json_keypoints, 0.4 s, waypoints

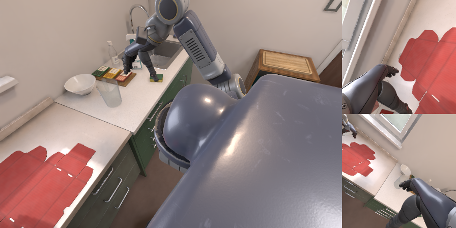R 339 -430 1177, 0 0 -100, 100 0 0, 96, tips 15 -12 123, 21 106 124, 4 106 125, -13 107 122, -28 104 102. L 691 115 932, -3 32 -95, -96 25 12, 96, tips 15 12 123, 21 -106 124, 4 -106 125, -13 -107 122, -28 -104 102. Base. Head -66 49. Camera 65 -73 1470, 27 -60 -76, -91 -41 0
{"right": {"points": [339.6, -430.1, 1296.9, 281.4, -429.9, 1177.0, 397.4, -429.9, 1176.8], "thumb": [14.9, -12.0, 123.1], "index": [21.1, 105.6, 124.2], "middle": [3.9, 106.3, 125.3], "ring": [-12.6, 106.7, 121.6], "little": [-28.1, 104.4, 102.2]}, "left": {"points": [695.0, 76.8, 1046.0, 635.2, 129.8, 939.3, 746.6, 100.6, 925.5], "thumb": [15.1, 12.0, 123.1], "index": [21.1, -105.7, 124.2], "middle": [4.0, -106.2, 125.3], "ring": [-12.5, -106.9, 121.6], "little": [-28.1, -104.4, 102.2]}, "base": [0.0, 0.0, 0.000], "head": [-1.152, 0.854]}

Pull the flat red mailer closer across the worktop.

{"right": {"points": [339.4, -430.2, 1296.9, 281.3, -430.1, 1177.0, 397.3, -430.1, 1176.8]}, "left": {"points": [696.3, 121.4, 995.9, 627.3, 170.1, 892.8, 738.2, 143.7, 871.4]}}
